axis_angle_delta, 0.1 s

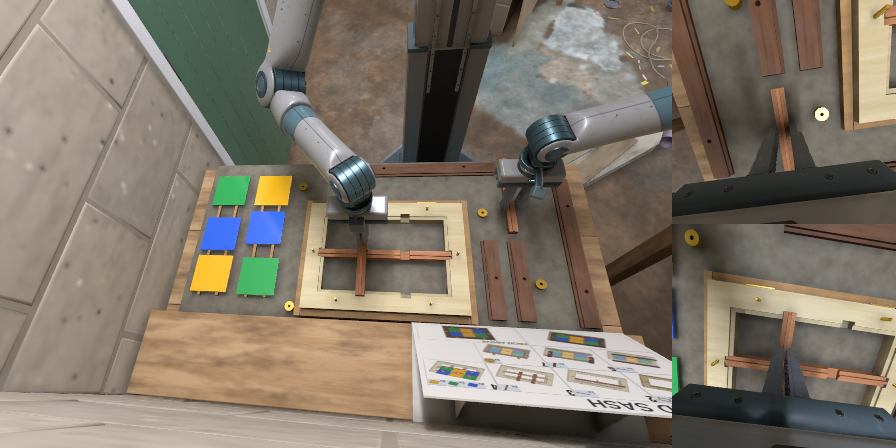R 514 -235 70, 0 0 -100, 0 100 0, 5. L 403 138 38, 0 0 -100, 0 -100 0, 21. Base. Camera 880 -162 881, -44 -15 -89, -8 99 -13

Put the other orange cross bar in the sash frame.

right position: 0.0 -0.1 -0.9; rotation: 0.22 -0.96 -0.17 0.1; gripper: 0.0
left position: 0.0 0.0 -0.1; rotation: -0.16 -0.97 0.15 0.3; gripper: 0.0
base: 0.0 0.0 0.0
